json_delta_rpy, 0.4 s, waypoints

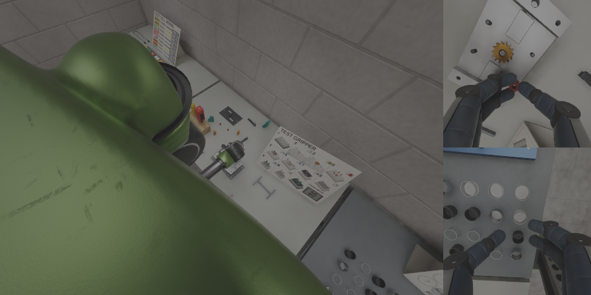R 249 -690 183, 0 0 -100, -99 -17 0, 30, tips 0 -24 146, 12 23 146, -12 23 146. L 361 250 80, 0 0 -100, 87 50 0, 3, tips 0 10 145, 12 -10 146, -12 -10 146. Base. Camera 70 44 930, 29 33 -90, 75 -66 0

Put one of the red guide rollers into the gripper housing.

{"right": {"position": {"x": 1.1, "y": 0.1, "z": -0.2}, "thumb": {"thumb_x": 0.0, "thumb_y": -0.2, "thumb_z": 0.1}, "index": {"index_x": 0.0, "index_y": 0.7, "index_z": 0.4}, "middle": {"middle_x": 0.0, "middle_y": 0.7, "middle_z": 0.4}}, "left": {"position": {"x": -1.6, "y": -0.3, "z": -5.6}, "rotation": {"roll": -0.1, "pitch": 0.1, "yaw": 0.0}, "grip": 0.00, "thumb": {"thumb_x": 0.0, "thumb_y": -5.6, "thumb_z": -2.4}, "index": {"index_x": 0.0, "index_y": 4.9, "index_z": -2.0}, "middle": {"middle_x": 0.0, "middle_y": 3.6, "middle_z": -1.1}}, "base": {"forward": -0.1, "left": 0.0, "turn_left": 0.0}}
